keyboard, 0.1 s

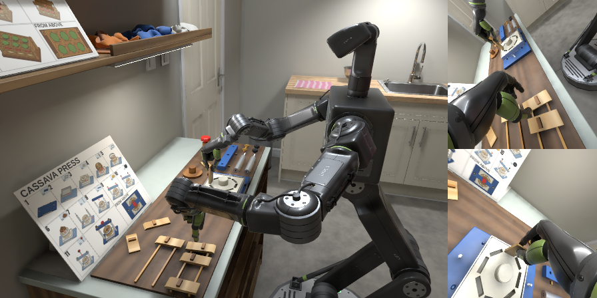R -50 585 1136, -4 100 0, -95 -4 31, 0, tips 16 37 124, 16 55 126, 7 45 63, -10 43 56, -22 42 51. L -73 618 782, -1 100 -1, -17 -1 -99, 25, tips 15 -19 124, 15 -74 126, 6 -43 74, -10 -40 66, -21 -40 59. Base. Camera 699, 0 40 91, 100 0 0

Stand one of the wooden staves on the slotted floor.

R> f1 L> x1
